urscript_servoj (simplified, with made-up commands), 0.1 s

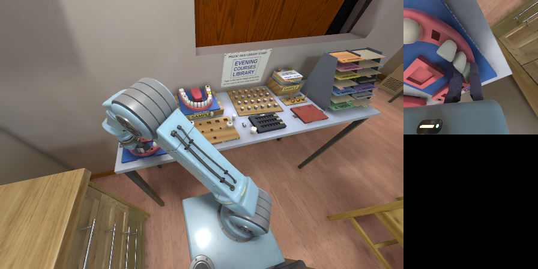R joints -51 40 -8 95 -7 54 -40, 440 389 962, -1 0 -100, -91 41 1, 14. Torso joints 552. Base. Head -14 51. Camera 14 166 1534, 61 -16 -78, -25 -97 0
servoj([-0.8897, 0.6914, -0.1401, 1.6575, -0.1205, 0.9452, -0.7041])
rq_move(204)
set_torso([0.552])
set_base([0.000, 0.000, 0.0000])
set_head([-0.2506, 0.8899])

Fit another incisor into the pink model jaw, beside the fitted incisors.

servoj([-0.8879, 0.6987, -0.1382, 1.6582, -0.1170, 0.9359, -0.7020])
rq_move(222)
